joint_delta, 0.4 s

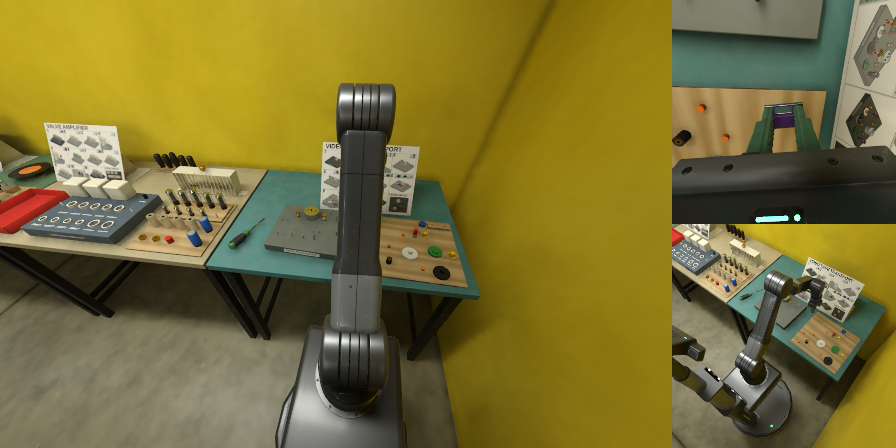R joints -4 47 73 0 60 -91, 631 -22 942, 0 0 -100, 100 9 0, 21. Torso joints 481. Base. Head 8 43. Camera -86 12 1527, 72 10 -69, 14 -99 0

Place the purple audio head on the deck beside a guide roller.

R468500495499502358479 B500500500
